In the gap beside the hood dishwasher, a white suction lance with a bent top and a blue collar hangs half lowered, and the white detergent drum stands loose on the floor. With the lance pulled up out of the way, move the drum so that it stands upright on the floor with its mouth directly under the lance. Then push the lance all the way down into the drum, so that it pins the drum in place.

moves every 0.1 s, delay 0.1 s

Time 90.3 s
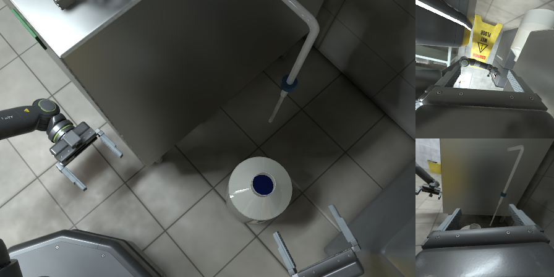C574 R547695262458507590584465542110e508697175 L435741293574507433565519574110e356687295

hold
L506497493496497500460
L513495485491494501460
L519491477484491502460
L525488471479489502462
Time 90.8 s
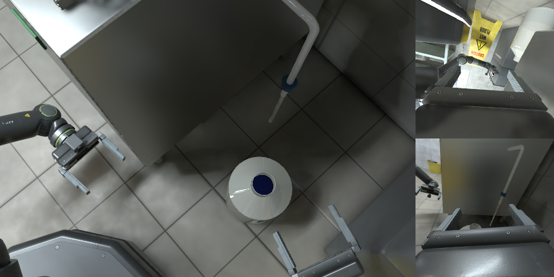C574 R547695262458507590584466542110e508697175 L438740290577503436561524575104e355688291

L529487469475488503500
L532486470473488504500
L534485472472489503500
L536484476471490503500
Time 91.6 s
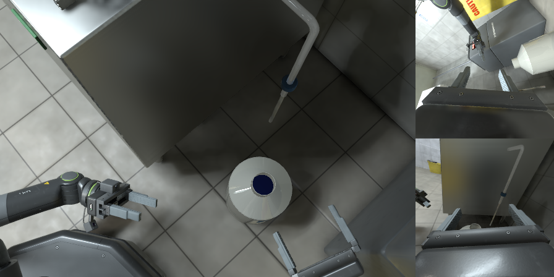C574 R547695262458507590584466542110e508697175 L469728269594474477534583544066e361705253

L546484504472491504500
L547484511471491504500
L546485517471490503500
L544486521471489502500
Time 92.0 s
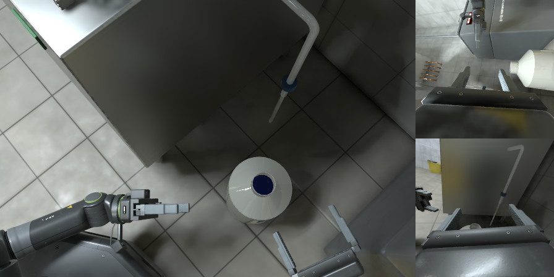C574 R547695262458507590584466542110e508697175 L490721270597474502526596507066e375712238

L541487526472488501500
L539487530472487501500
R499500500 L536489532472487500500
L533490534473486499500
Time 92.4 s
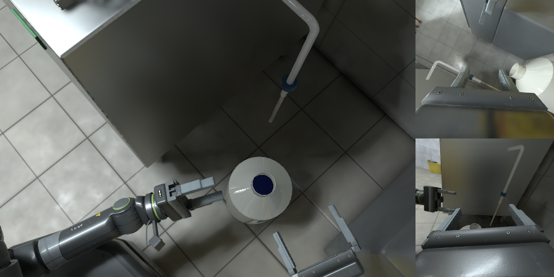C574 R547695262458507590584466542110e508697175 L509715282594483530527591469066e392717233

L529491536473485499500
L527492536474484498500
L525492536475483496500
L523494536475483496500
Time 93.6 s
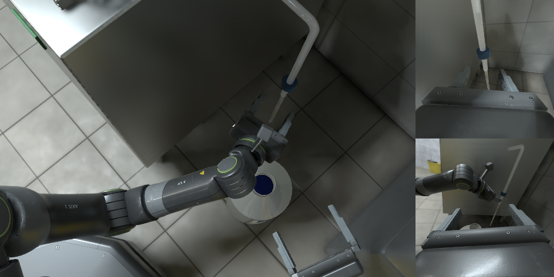C574 R547696262458507590584466542110e508697175 L541706329543537582584516448066e451714269

L509495525486477496500
L506496520489481498500
L503498513492487499500
L501498508495492499500
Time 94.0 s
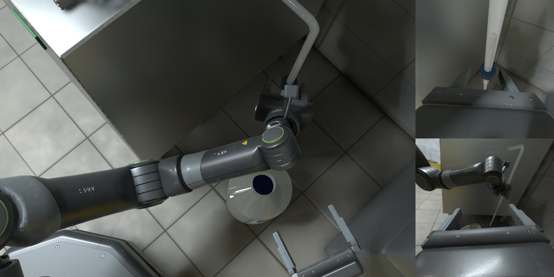C574 R547696262458507590584466542110e508697175 L545704341515555582598502481066e471699283

L500499503497496499500
hold
L500499500
hold
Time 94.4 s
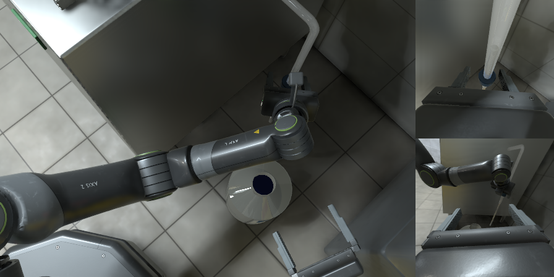C574 R547696262458507590584466542110e508697175 L545704342511558581599500487066e472697284

L500499499501500500494
L502499496
L504498495
L503498496
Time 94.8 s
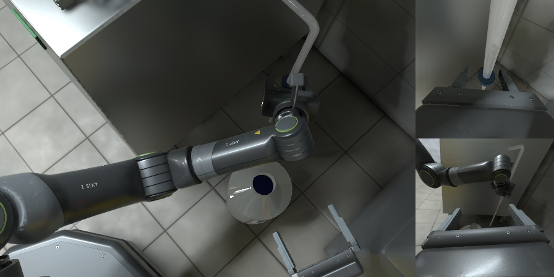C574 R547696262458507590584466542110e508697175 L546704342511557581599500487066e472697283

L500499498500500500494
hold
L500498500500501500494
hold
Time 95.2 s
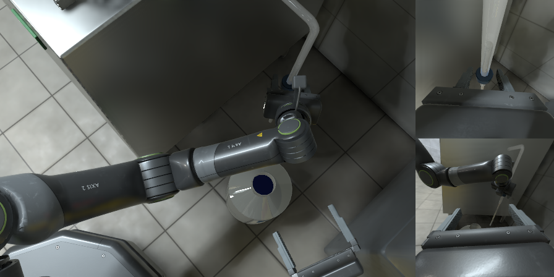C574 R547696262458507590584466542110e508697175 L547704341511557581599500487054e473697283

L499499499500500500494
L499499499
L500499499500500500494
hold
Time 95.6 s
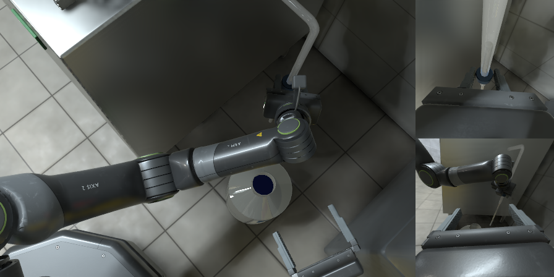C574 R547696262458507590584466542110e508697175 L547704341511557581599500486042e473697283

L500499500500500500494
hold
L501497500
L501489500
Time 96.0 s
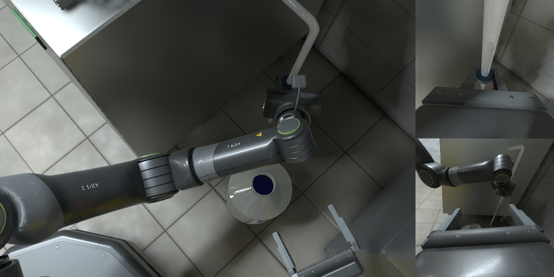C574 R547696262458507590584466542110e508697175 L546704341511557581599501486035e473697283

L501477500500500499494
L501463500
L501454500
L501450499
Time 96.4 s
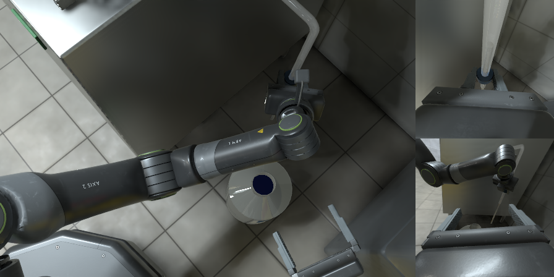C574 R547696262458507590584466542110e508697175 L546694341511557581599501486035e476692285

L501450499
L501458499
L501467500
L501477500
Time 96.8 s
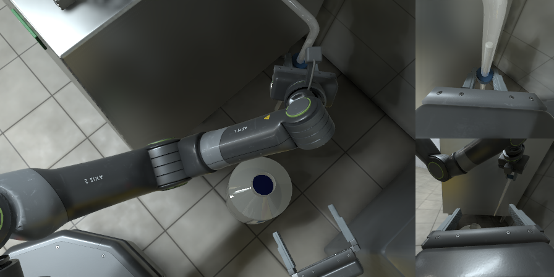C574 R547696262458507590584466542110e508697175 L546677341511558581599501486035e481686288

L501485500
L501492500
hold
hold
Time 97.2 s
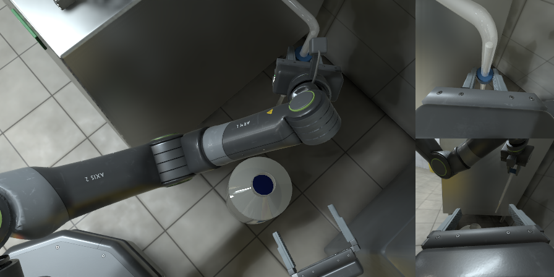C574 R547696262458507590584466542110e508697175 L546672341511558581599501486035e482683289

L501497500501500499516
L501499500501500499522
hold
hold
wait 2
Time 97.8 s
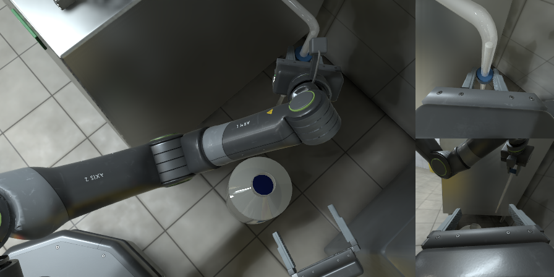C574 R547696262458507590584466542110e508697175 L547672341511558581599500486043e482683289

L499499499500500500500
L499500498500500500540
L499505493500503500540
R500499499 L498511487500507500529
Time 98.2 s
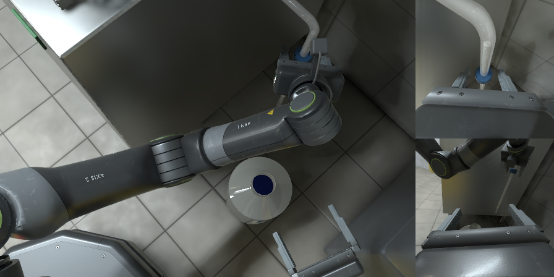C574 R547696262458507590584466542110e508697175 L547672341511557581599500486071e482684289

L497519480500510500500
L496526473500513500500
L495531470500516500500
L494532470500517499500
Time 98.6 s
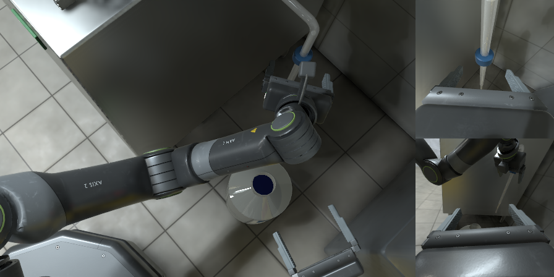C574 R547696262458507590584466542110e508697175 L546681332523558578596500471100e476694283

L493533471500517499500
L493532471500517500500
R499499500 L493532472500517500500
L493532472500518500500
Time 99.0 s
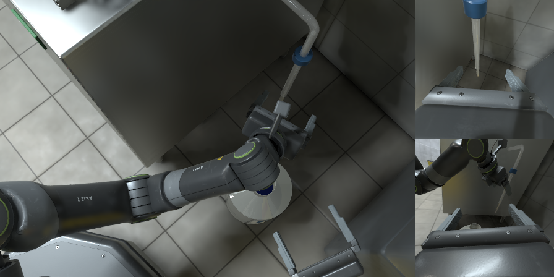C574 R547696262458507590584466542110e508697175 L543695319544557569585500447100e462708272

L492532472500518500500
L492532472499517499500
L493532470499517499500
L494532468500517500500
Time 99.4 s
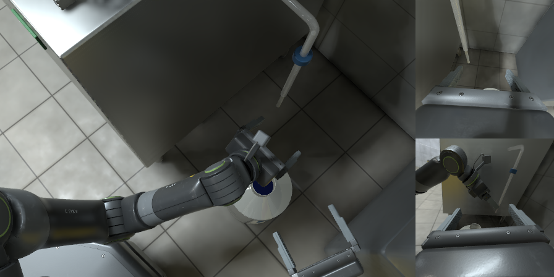C574 R547696262458507590584466542110e508697175 L540710307561557555567499426100e446717261

L494533468500517500500
L494532468500516500500
L495526473501513500500
L497518480501509500500
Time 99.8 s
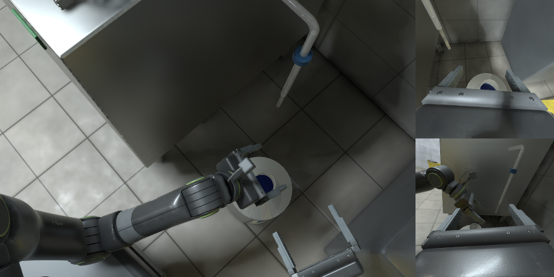C574 R547696262458507590584466542110e508697175 L537726291574557536544499410100e431721248

L499509489
L499502496500501500500
hold
L500499500
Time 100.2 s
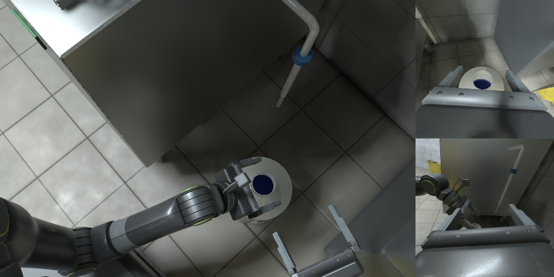C574 R547696262458507590584466542110e508697175 L537730287576557532539500408100e430721246

L500501501500500500494
L501509501
L503519500
L504527501
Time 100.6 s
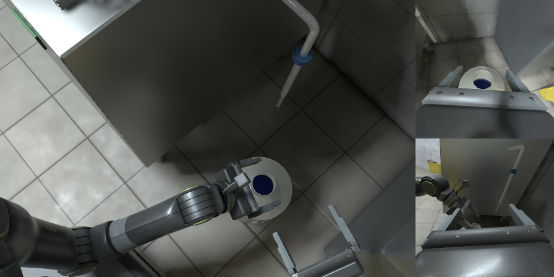C574 R547696262458507590584466542110e508697175 L537733287576557532539500408097e429721246

L503529501500500500494
L502523500
L501514500500500500494
L500506500
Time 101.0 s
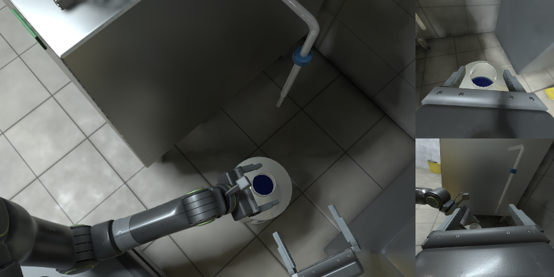C574 R547696262458507590584466542110e508697175 L539744287576557532539500408088e428721247

L500501500
hold
L500499500500500500494
hold
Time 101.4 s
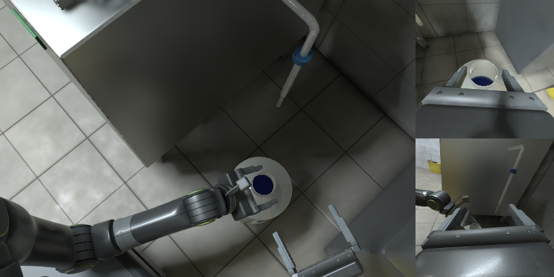C574 R547696262458507590584466542110e508697175 L539746287576557532539500408082e428721247

L500499499500500500494
hold
L500499500500500500494
hold
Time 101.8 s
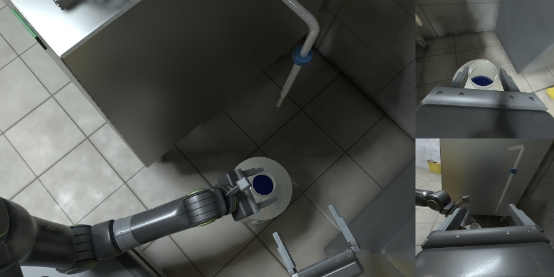C574 R547696262458507590584466542110e508697175 L539746287575557532539500408070e428721247

L500499499500501500494
hold
L500500499500500500494
hold
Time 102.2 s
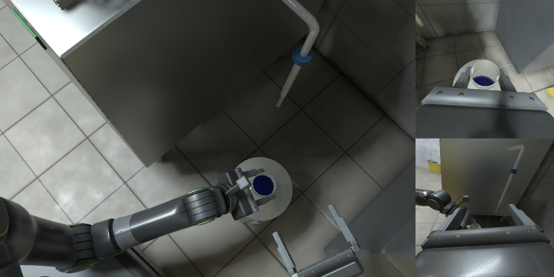C574 R547696263458507590584466542110e508697175 L539746288576557532538500408059e428721248

L500499498
L500497498
L501494498
L501491499
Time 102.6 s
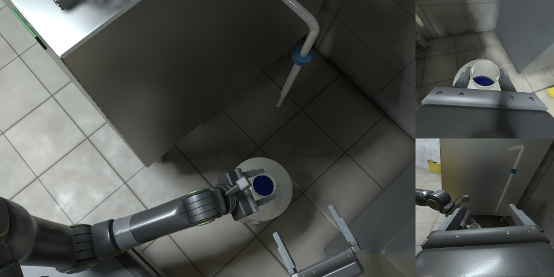C574 R547696262458507590584466542110e508697175 L539746287575557532539501408059e428721247

L501489499
L500488499
R499498499 L501489500
hold
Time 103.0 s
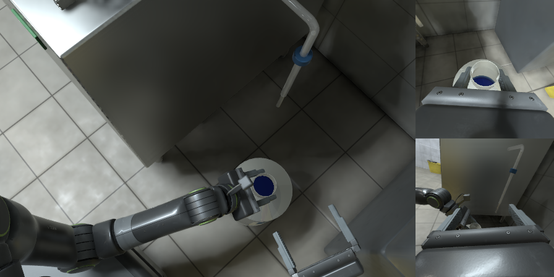C574 R547696262458507590584466542110e508697175 L539744287574559531539500408059e429721247

L498492499
hold
hold
L502494506501499497500
